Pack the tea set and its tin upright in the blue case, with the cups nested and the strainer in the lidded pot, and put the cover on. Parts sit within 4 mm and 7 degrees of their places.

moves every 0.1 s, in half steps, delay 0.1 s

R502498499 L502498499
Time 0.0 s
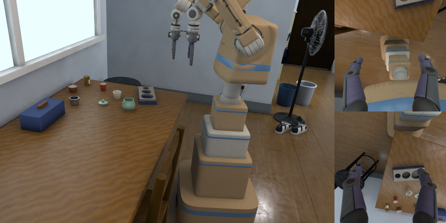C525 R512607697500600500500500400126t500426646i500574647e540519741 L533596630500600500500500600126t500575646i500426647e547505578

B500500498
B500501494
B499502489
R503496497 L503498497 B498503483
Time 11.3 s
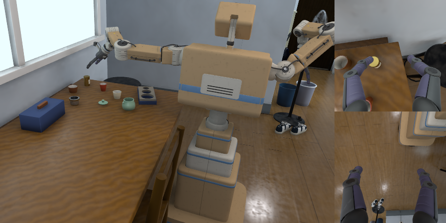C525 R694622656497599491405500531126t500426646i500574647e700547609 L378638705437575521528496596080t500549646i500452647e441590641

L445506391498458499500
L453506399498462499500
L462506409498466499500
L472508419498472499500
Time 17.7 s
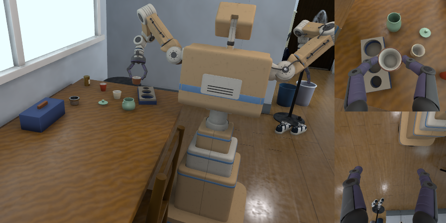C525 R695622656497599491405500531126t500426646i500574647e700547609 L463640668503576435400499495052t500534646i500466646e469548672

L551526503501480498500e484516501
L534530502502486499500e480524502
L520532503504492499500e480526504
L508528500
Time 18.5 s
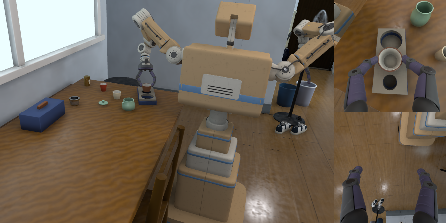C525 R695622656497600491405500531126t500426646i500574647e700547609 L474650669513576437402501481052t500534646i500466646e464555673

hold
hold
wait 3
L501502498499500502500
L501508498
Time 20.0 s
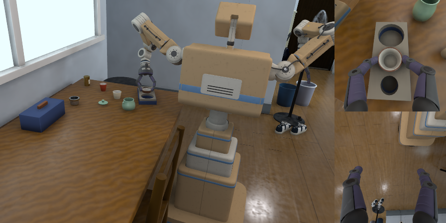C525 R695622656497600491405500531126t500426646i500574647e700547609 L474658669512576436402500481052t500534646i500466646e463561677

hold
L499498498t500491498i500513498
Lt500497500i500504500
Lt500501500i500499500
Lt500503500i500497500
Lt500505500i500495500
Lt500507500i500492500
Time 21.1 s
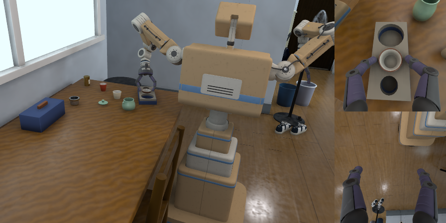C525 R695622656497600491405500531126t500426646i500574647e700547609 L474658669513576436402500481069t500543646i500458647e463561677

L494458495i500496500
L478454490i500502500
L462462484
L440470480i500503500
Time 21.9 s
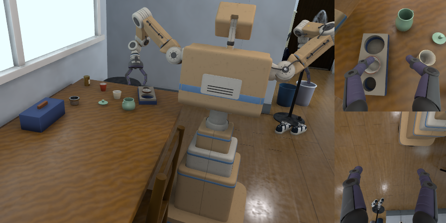C525 R695622656497599491405500531126t500426646i500574647e700547609 L454646662513576437402501480074t500545646i500455647e464553671

L419492472
L428496476
L440500480
L454504485
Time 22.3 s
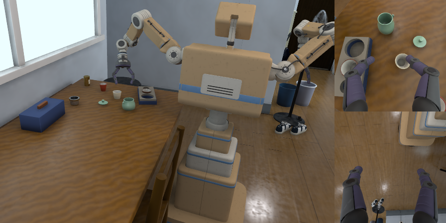C525 R695622656497600491405500531126t500426646i500574647e700547609 L437645657514576437402501479074t500545646i500455647e463557673

L467508487
L483516491
L494520495
L499512498
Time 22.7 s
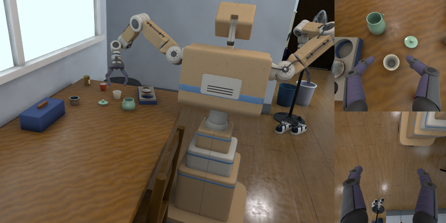C525 R695622656497600491405500531126t500426646i500574647e700547609 L431648655513576437402500480074t500545646i500455647e460561674

hold
hold
hold
L502518499t500495500i500505500
L502538499
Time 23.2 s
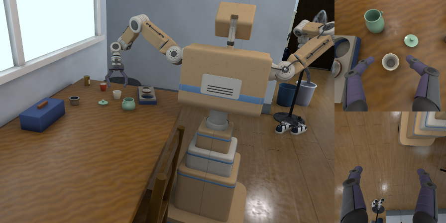C525 R695622656497600491405500531126t500426646i500574647e700547609 L431650656513576437402500480074t500545646i500455647e460562674

L501542498i500505500
L499534498t500495500i500505500
L501520498502500501500t500495500i500505500
Lt500495500i500505500
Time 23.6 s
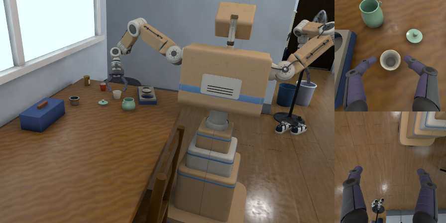C525 R694622656497599491405500531126t500426646i500574647e700547609 L431659656513576437402500480061t500539646i500461647e457567674

Lt500495500i500505500
Lt500495500i500505500
Lt500495500i500505500
Lt500495500i500505500
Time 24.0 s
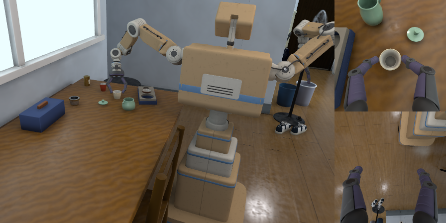C525 R695622656497600491405500531126t500426646i500574647e700547609 L431659656513577437402500480049t500532646i500466647e457567674

Lt500498499i500504499
Lt500494499i500510498
Lt500490497i500517496
Lt500488497i500517496
L501494498t500488497i500517496
L502476499
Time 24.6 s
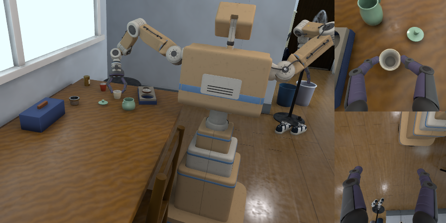C525 R695622656497599491405500531126t500426646i500574647e700547609 L431659656513577437402500480046t500531646i500468646e457567674

L508458500500498500500
L524446503500496500500
L540444507500492500500
L561452515499488498500
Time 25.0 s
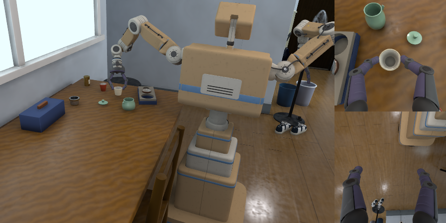C525 R695622656497600491405500531126t500426646i500574647e700547609 L434650657514577438402499478046t500531646i500468646e461559672

L577462521499486498500
L590470523500482500500e514468485
L597478525500480500500e509474481
L597482525499482498500
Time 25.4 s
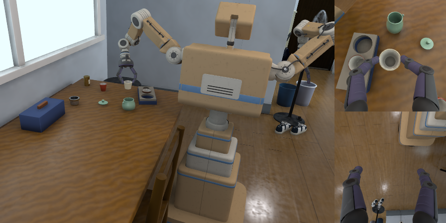C525 R695622656497599490405500531126t500426646i500574647e700547609 L451643662520577440406499467046t500531646i500468646e463551668

L588486524499484498500
L577494519499486498500e497498490
L560500513499490498500e501498498
L541508511e496506501
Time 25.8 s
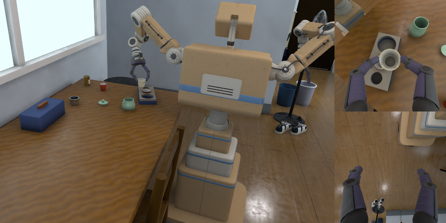C525 R695622656497599490405500531126t500426646i500574647e700547609 L469642667526577442409499458046t500531646i500468646e463550665

L527516507501496498500e489514503
L513522502
L504522499
L499512498
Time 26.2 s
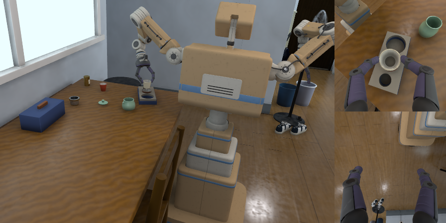C525 R695622656497600491405500531126t500426646i500574647e700547609 L474646669528577442410500456046t500531646i500468646e461553666

hold
hold
hold
L501500498
L501506498501500502500
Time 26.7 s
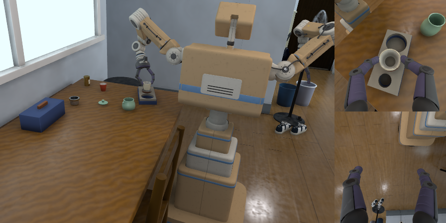C525 R695622656497600491405500531126t500426646i500574647e700547609 L474647669528577443410500456046t500531646i500468646e460554666

L499514496
L499522496
L499528498
L501528498
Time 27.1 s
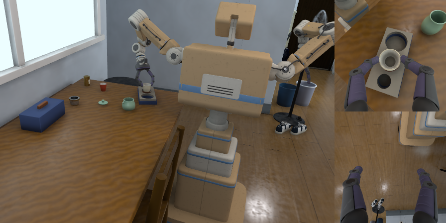C525 R695622656497600491405500531126t500426646i500574647e700547609 L474651668528577442410500456046t500531646i500468646e459557668

L501524498
L501518498
hold
L499500498
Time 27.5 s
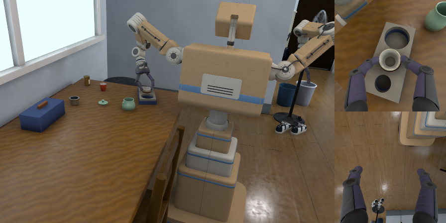C525 R695622656497600491405500531126t500426646i500574647e700547609 L474657668528577442410500456046t500531646i500468646e457561669

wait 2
Lt500491498i500513497
Lt500497499i500505499
Lt500501500i500499500
Lt500503500i500497500
Lt500505500i500495500
Lt500507500i500494500
Lt500505500i500496500
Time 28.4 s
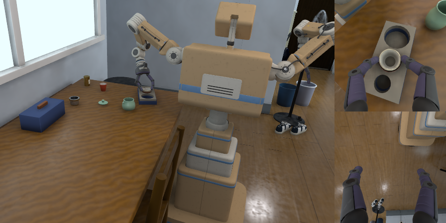C525 R695622656497599491405500531126t500426646i500574647e700547609 L474657668528577443410500456054t500535646i500464646e457561669

hold
hold
L501498498
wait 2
L498474499t500503500i500497500
L494452500500502500500
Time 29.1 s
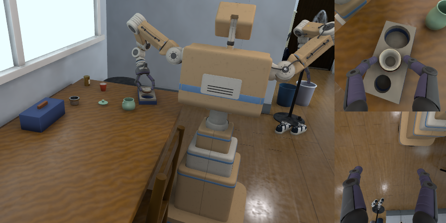C525 R695622656497599491405500531126t500426646i500574647e700547609 L474656668528577443410500456061t500539646i500461646e458559668

L478450502504510501500
L458458506508520500500
L434466509511534501500
L418472512513544502500
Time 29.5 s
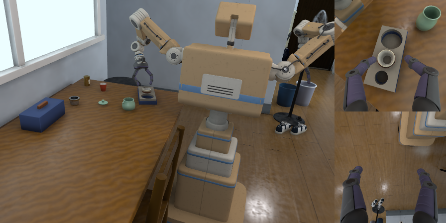C525 R695622656497600491405500531126t500426646i500574647e700547609 L467647670522580443406501466066t500542646i500459646e464551668

L412480514511550503500
L408484515509558503500
L409488517507562504500e520494517
L413490516504560505500e505504509
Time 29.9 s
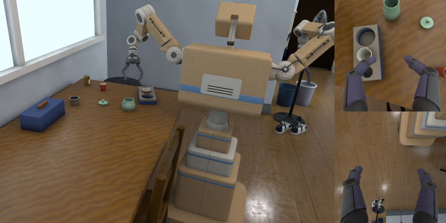C525 R695622656497600491405500531126t500426646i500574647e700547609 L447643673499584446400501505066t500542646i500459646e470548672

L410494514500560506500e499508511
L408494515496560507500e505508515
L410496514492558509500
L412498514490552509500
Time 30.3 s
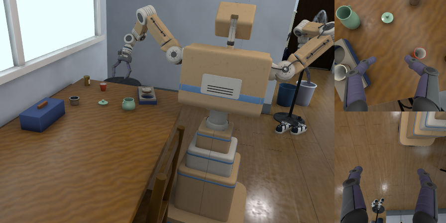C525 R695622656497600491405500531126t500426646i500574647e700547609 L426642677473583451412499547066t500542646i500459646e470550675

L422502513490542507500
L436508509492532507500
L448512507493524506500
L464516505495516504500
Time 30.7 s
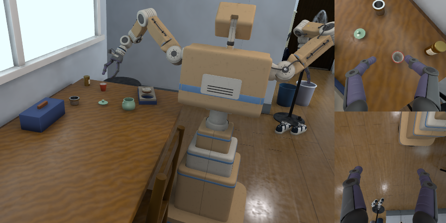C525 R695622656497600491405500531126t500426646i500574647e700547609 L410643680456578455429500570067t500542646i500459646e469554679

L482520501499510502500
L492524500
L499514498
L501502498
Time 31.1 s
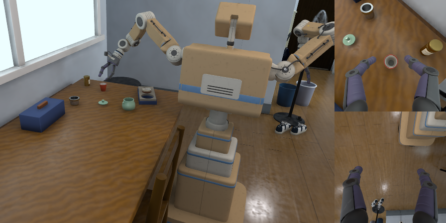C525 R695622656497600491405500531126t500426646i500574647e700547609 L405648681452577457433500575067t500542646i500459646e468558680

L503498497500500500500
hold
L501498498t500495500i500505500
L501510496
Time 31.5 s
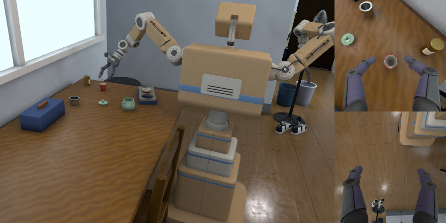C525 R695622656497600491405500531126t500426646i500574647e700547609 L406648681452576457433500575065t500541646i500459646e468558680

L501524496t500495500i500505500
L501530498t500495500i500505500
L499528498t500495500i500505500
L501526498t500495500i500505500
